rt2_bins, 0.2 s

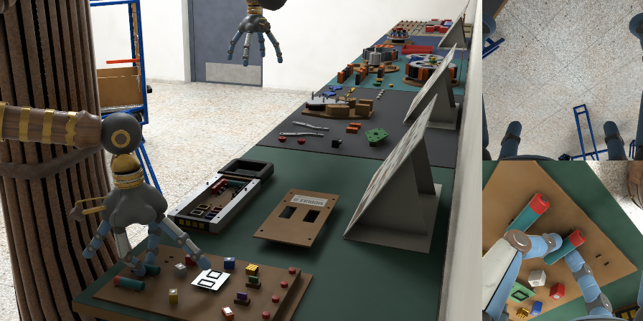R 458 -452 19, 10 0 -99, 3 100 0, 12, tips 0 -15 179, 140 0 163, 0 17 179, -144 0 159. L 249 867 216, 0 0 -100, 0 -100 0, 195, tips 0 110 179, 110 0 179, 0 -110 179, -110 0 179. Base. Camera 1000 -1324 619, -33 88 -35, 94 35 -1

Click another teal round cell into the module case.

0 128 128 128 128 128 128 255 128 130 127 122 128 133 128 125 126 131 128 130 128 128 128 128 128 128 0 128 128 128 128 128 128 128 128 128 128 128 128 128 128 128
